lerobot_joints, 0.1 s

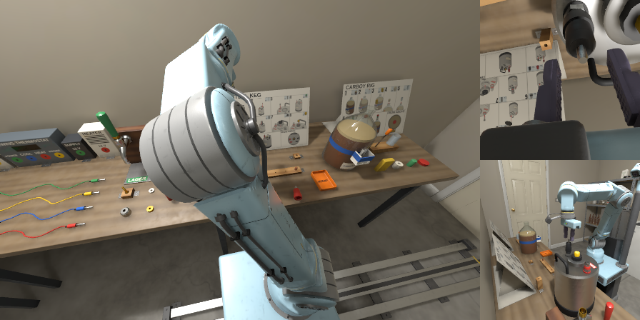R joints -73 29 -83 91 -4 103 136, 478 129 328, 0 -1 -100, 0 100 -1, 38. Torso joints 396. Camera 18 170 633, 67 -13 -73, -19 -98 0
{"j1.pos": -73.0, "j2.pos": 28.9, "j3.pos": -83.5, "j4.pos": 91.4, "j5.pos": -3.7, "j6.pos": 103.1, "j7.pos": 135.9, "grip.pos": 53, "t1.pos": 396.1}

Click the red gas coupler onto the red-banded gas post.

{"j1.pos": -69.0, "j2.pos": 26.6, "j3.pos": -81.2, "j4.pos": 88.9, "j5.pos": -7.1, "j6.pos": 105.1, "j7.pos": 130.9, "grip.pos": 53, "t1.pos": 396.1}
